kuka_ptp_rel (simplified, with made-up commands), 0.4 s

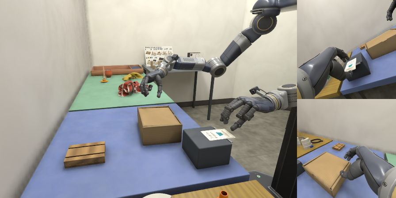R joints 31 44 -41 59 78 -49 -17, 664 -132 134, 10 66 -75, 95 17 27, 46, tips 15 17 125, 24 77 125, 6 77 125, -10 40 67, -21 39 60. L joints 73 45 -138 111 -53 -71 103, 463 154 104, 66 4 -75, -75 -12 -66, 38, tips 15 -20 124, 24 -73 126, 7 -74 126, -10 -40 66, -22 -39 59. Torso joints 579. Base. Camera 832 635 374, -18 -93 -32, -98 19 -1

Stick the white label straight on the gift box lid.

R: PTP_REL {A1 -0.91, A2 1.58, A3 0.61, A4 -2.37, A5 0.98, A6 -0.53, A7 -0.84}
R: GRIP(45.7)
L: PTP_REL {A1 -1.29, A2 -1.94, A3 -6.04, A4 -8.59, A5 -12.54, A6 -6.41, A7 3.96}
L: GRIP(37.8)
